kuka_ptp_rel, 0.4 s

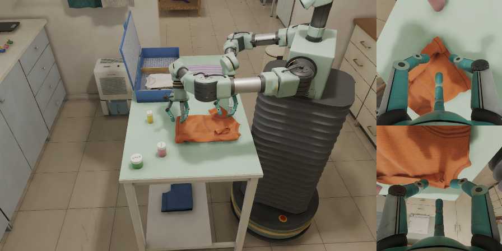R joints 76 0 -87 106 103 -81 -51, 323 193 929, -16 44 -88, -99 -2 17, 50, tips 0 -33 147, 29 16 146, -29 16 147. L joints 91 35 -103 84 131 -131 -73, 520 319 926, -18 43 -88, 97 21 -10, 45, tips 0 31 147, 26 -15 147, -26 -15 147. Torso joints 377. Base. Camera 55 1318 1855, 29 -69 -66, -92 -38 -1

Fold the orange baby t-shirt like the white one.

R: PTP_REL {A1 8.40, A2 -1.21, A3 -2.94, A4 -1.26, A5 8.24, A6 -5.61, A7 4.54}
R: GRIP(50.4)
L: PTP_REL {A1 0.43, A2 2.22, A3 5.40, A4 2.16, A5 -0.69, A6 5.27, A7 -0.16}
L: GRIP(45.9)
